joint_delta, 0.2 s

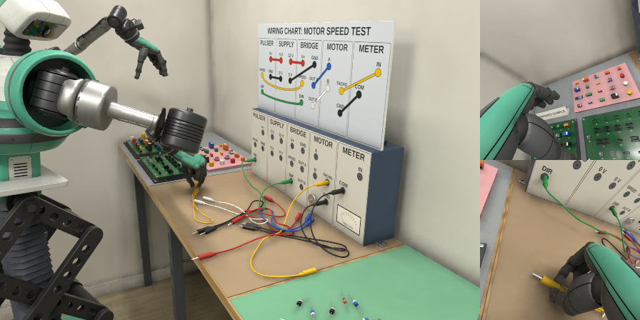R joints 73 47 -92 116 32 -94 123, 468 -169 20, 8 8 -99, 68 -73 0, 1, tips 15 36 123, 16 58 124, 7 45 63, -10 43 56, -22 41 51. L joints 99 41 -62 108 66 -100 59, 512 113 353, 0 0 -100, -100 0 0, 96, tips 15 12 123, 21 -106 124, 4 -106 125, -13 -107 122, -28 -104 102. Torso joints 253. Base. Camera -320 -1164 510, 67 67 -31, 70 -71 -1

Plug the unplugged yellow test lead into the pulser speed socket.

R508499516506522477500499t500506498i500494498m500500500r500500500l500500500 B500500500
